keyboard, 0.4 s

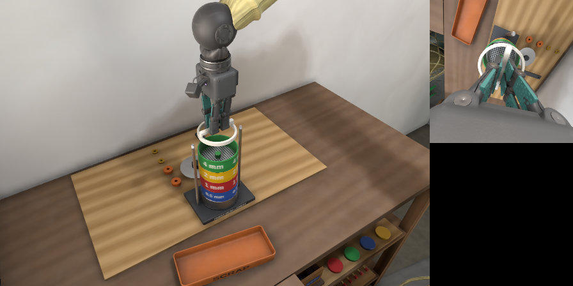R -8 463 607, 0 100 0, -55 -1 83, 9. Base. Camera 748, -2 65 76, 100 3 0

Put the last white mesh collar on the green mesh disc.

> f36 w1 x9
